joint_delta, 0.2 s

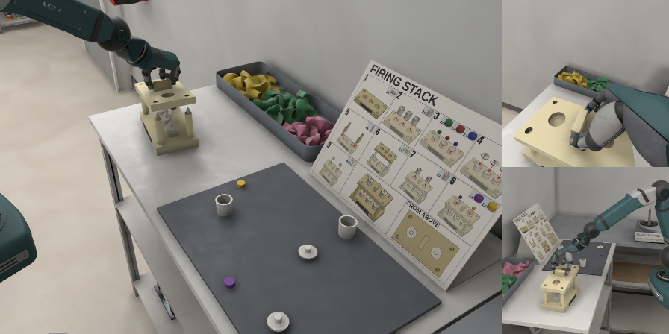R joints -2 9 115 12 38, 612 54 151, 20 38 -91, 89 -45 0, 29, tips 14 17 124, 15 76 126, 6 45 63. Torso joints 490. Base. Camera -92 -845 688, 62 52 -59, 65 -76 0

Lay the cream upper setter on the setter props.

R504504506498494485t503521496i502479496m500500501 B500500500
